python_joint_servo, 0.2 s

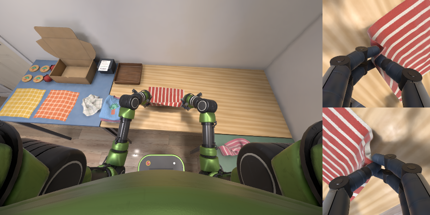R joints 1 -12 122 33 -65 135, 485 -159 99, 27 10 -96, -73 -63 -27, 0, tips 0 -1 142, 12 3 146, -12 -1 144. L joints -11 -8 120 23 -62 147, 501 90 109, 26 -10 -96, 72 -64 26, 0, tips 0 2 145, 12 -3 146, -12 -3 147. Torso joints 643. Base. Head 0 63. Camera 95 0 829, 45 0 -89, 0 -100 0
right.servo_j([0.019, -0.212, 2.138, 0.581, -1.130, 2.353])
right.gripper.move(0.000)
right.move_thumb(0.000, -0.001, 0.142)
right.move_index(0.012, 0.003, 0.146)
right.move_middle(-0.012, -0.001, 0.144)
left.servo_j([-0.201, -0.138, 2.102, 0.404, -1.076, 2.566])
left.gripper.move(0.000)
left.move_thumb(0.000, 0.002, 0.145)
left.move_index(0.012, -0.003, 0.146)
left.move_middle(-0.012, -0.003, 0.147)
torso.move(0.643)
base.move(0.000, 0.000, 0.000)
head.move(0.001, 1.099)

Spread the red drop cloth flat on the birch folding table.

right.servo_j([0.025, -0.300, 2.131, 0.631, -1.031, 2.259])
right.move_thumb(0.000, 0.021, 0.128)
right.move_index(0.012, -0.020, 0.133)
right.move_middle(-0.012, -0.019, 0.133)
left.servo_j([-0.221, -0.239, 2.121, 0.408, -0.965, 2.532])
left.move_thumb(0.000, -0.027, 0.126)
left.move_index(0.012, 0.019, 0.133)
left.move_middle(-0.012, 0.021, 0.133)
